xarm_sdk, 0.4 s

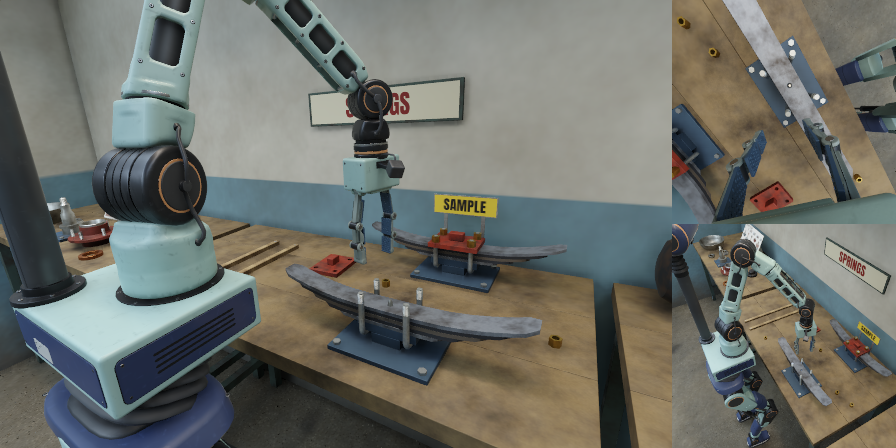R 359 -167 174, 0 -1 -100, -96 29 0, 66. Base. Camera -233 -484 431, 79 54 -29, 55 -83 -6
arm.set_servo_cartesian([358.5, -166.5, 174.1, 180.0, -0.3, -106.7])
arm.set_gripper_position(405)
base.move(0.0, 0.0, 0.0)

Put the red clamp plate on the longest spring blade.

arm.set_servo_cartesian([420.2, -92.3, 167.1, 179.6, 0.1, -127.8])
base.move(0.0, 0.1, 0.0)
